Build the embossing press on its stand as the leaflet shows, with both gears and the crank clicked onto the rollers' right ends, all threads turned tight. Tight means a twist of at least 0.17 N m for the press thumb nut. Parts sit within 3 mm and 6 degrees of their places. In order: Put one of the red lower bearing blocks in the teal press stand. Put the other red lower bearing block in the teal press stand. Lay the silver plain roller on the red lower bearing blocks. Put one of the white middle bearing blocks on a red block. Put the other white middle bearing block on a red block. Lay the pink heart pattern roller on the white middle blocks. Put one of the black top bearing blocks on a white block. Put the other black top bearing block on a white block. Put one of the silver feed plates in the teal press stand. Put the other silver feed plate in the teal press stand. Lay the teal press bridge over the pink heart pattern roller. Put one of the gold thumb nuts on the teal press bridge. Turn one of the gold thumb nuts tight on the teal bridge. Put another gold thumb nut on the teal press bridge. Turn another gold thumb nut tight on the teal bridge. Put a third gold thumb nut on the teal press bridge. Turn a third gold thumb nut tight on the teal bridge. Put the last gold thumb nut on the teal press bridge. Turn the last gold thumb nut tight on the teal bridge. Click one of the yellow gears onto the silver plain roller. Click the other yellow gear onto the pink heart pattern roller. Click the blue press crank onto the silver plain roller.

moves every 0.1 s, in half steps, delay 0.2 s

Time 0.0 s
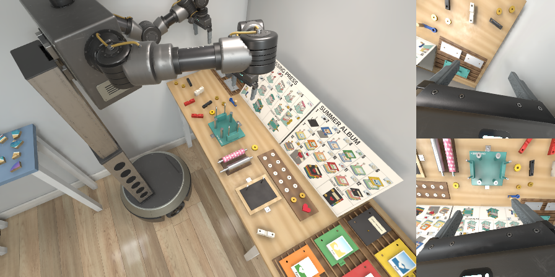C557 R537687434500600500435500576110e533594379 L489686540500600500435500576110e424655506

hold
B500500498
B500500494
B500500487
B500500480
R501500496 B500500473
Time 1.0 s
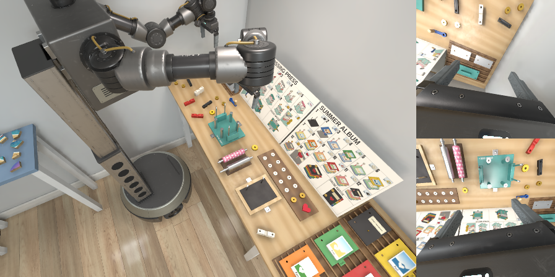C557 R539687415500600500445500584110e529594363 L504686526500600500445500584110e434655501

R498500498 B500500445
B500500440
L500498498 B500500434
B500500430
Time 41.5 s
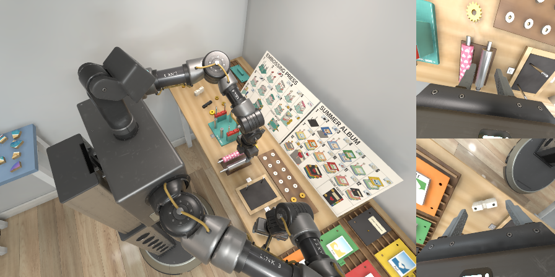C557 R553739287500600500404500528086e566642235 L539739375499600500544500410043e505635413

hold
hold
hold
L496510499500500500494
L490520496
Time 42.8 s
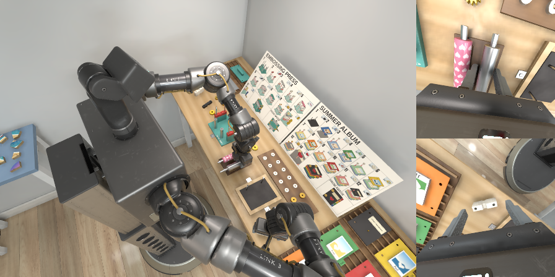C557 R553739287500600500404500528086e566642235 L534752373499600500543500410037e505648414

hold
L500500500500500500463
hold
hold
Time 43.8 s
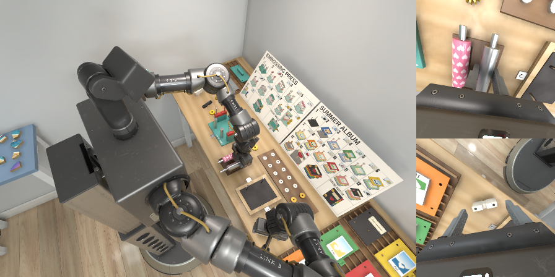C557 R553739287500600500404500528086e566642235 L534752373499600500543500410029e505648415

L504402511500478500500
L509386529500456500500
L513386546500436500500
L512396569500424500500e474432557
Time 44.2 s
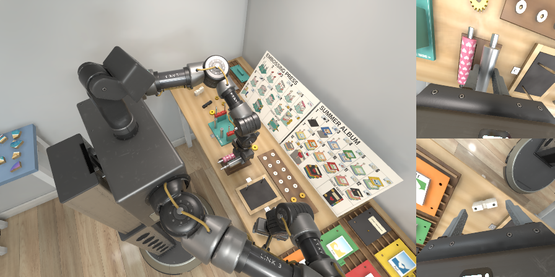C557 R553739287500600500404500528086e566642235 L535737375500600500553500415029e503637420

L507410586500422500500e467424559
L499428599500422500500e459438568
L488440609500420500500e453446573
L474458615499420502500e445462582
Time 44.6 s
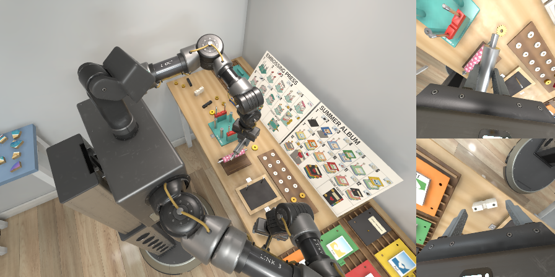C557 R553739287500600500404500528086e566642235 L537717390500600500589500454029e497623433

L464470615500422500500e439478585
L450488610500424500500e435492584
L443500599500430500500e434492576
L444514583500446500500e441496562
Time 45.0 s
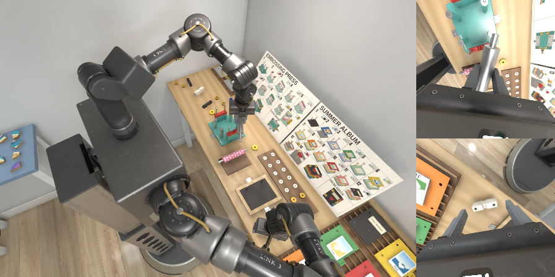C557 R553739288500600500404500528086e566642235 L530709415500600500599500515029e484618450

L450522560500464500500e452506549
L467524535499482502500
L483520517499492502500
L493512505
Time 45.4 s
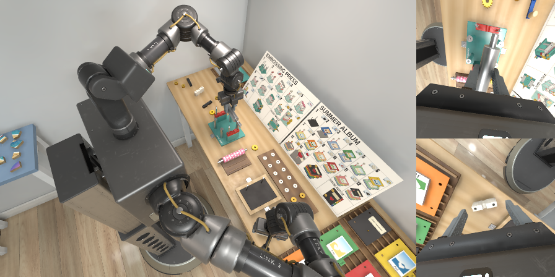C557 R552739288500600500404500528086e566642235 L520713429500600500590500543029e474619461

hold
hold
hold
hold
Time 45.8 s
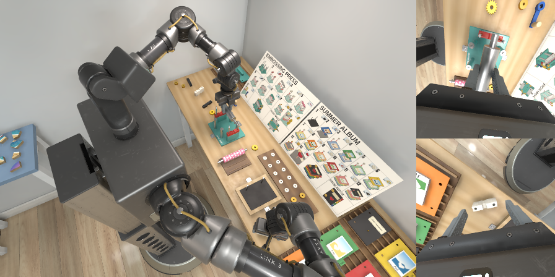C557 R553739287500600500404500528086e566642235 L519715430500600499590500544029e474620462

L500508500
L500520500
L499540502
L499556502
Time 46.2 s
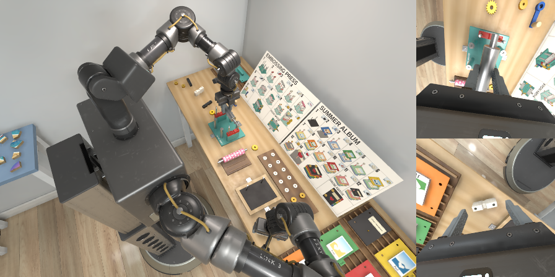C557 R553739287500600500404500528086e566642235 L519716430500600499590501544029e474622462

L497568500
L498568499
L498558499
L498546499e509528492
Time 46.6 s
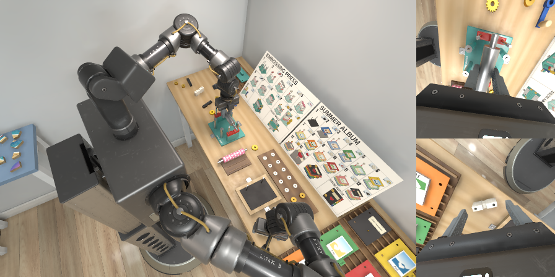C557 R553739287500600500404500528086e566642235 L519729430500600499590501544029e476631462

L500530500
L500516500
L500506500
hold
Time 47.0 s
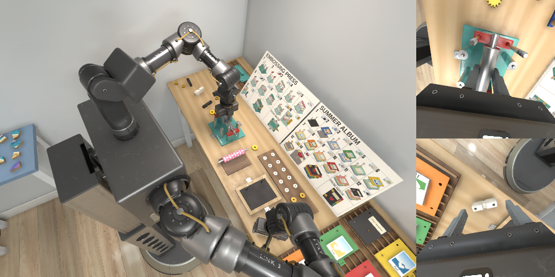C557 R553739287500600500404500529086e566643235 L519738430500600500590501544029e477636461

hold
L500500500500500500511
hold
hold
